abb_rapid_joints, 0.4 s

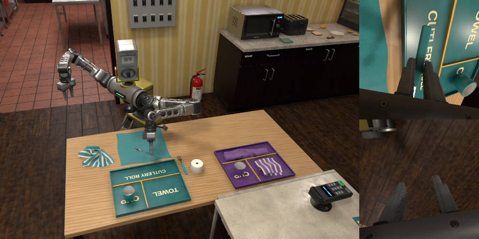R joints 147 55 -120 115 -55 96 -47, 345 -241 183, 0 0 -100, 99 16 0, 40. L joints 65 115 -51 133 85 -85 -19, 289 470 102, 30 31 -90, 60 67 44, 13. Torso joints 289. Base. Camera 1103 1322 1178, -63 -51 -58, -65 76 4
T_ROB_R: MoveAbsJ [147.5,55.2,-120.3,114.6,-55.1,95.6,-46.7], vmax, fine, tool0;
T_ROB_R: g_MoveTo 39.9;
T_ROB_L: MoveAbsJ [65.0,114.9,-50.7,133.4,84.6,-85.1,-19.5], vmax, fine, tool0;
T_ROB_L: g_MoveTo 13.1;
Set_torso [289.0];
Set_base [0.0,0.0,0.0];

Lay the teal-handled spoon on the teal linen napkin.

T_ROB_L: MoveAbsJ [64.9,109.2,-48.0,139.4,83.9,-86.9,-6.8], vmax, fine, tool0;
T_ROB_L: g_MoveTo 8.6;
Set_base [0.1,0.0,0.0];
